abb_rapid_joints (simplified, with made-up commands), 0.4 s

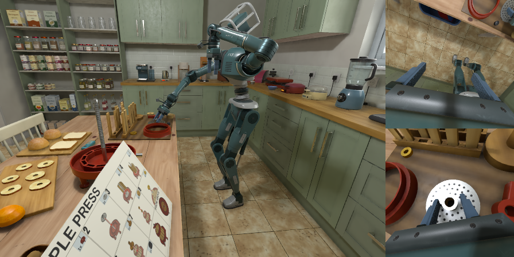R joints 66 9 -106 50 -135 27 -126, 652 -32 32, 61 24 -75, 36 -93 -1, 49. L joints 125 73 -96 122 114 -108 52, 329 307 420, 0 0 -100, 0 -100 0, 110. Torso joints 463. Base. Camera 676 1368 490, -21 -91 -35, -98 21 2
T_ROB_R: MoveAbsJ [66.4,8.8,-106.0,50.2,-134.6,27.0,-125.7], v10, fine, tool0;
T_ROB_R: g_MoveTo 48.6;
T_ROB_L: MoveAbsJ [125.0,73.0,-95.9,122.1,114.0,-107.6,52.3], v10, fine, tool0;
T_ROB_L: g_MoveTo 110.0;
Set_torso [463.0];
Set_base [0.0,0.0,0.0];

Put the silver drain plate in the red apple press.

T_ROB_R: MoveAbsJ [66.4,8.8,-106.1,50.0,-134.3,26.9,-125.9], v10, fine, tool0;
T_ROB_R: g_MoveTo 6.0;
